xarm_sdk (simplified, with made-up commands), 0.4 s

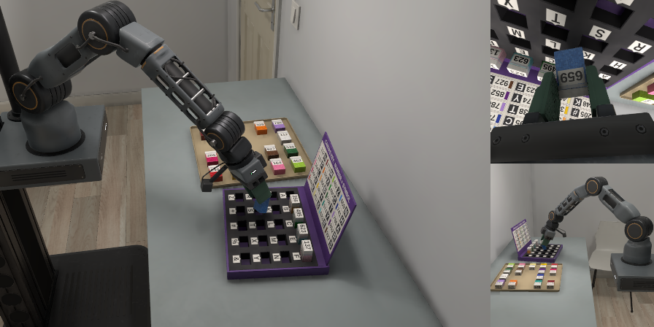R 579 -311 99, 42 -13 -90, -29 92 -27, 33. Base. Camera 383 -1138 804, 15 79 -59, 98 -18 2
arm.set_servo_cartesian([579.0, -311.3, 99.4, -163.4, 20.6, -156.8])
arm.set_gripper_position(301)
base.move(0.0, 0.0, 0.0)

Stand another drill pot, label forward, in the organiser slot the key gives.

arm.set_servo_cartesian([572.9, -409.0, 96.3, -170.4, 34.0, -171.0])
arm.set_gripper_position(266)
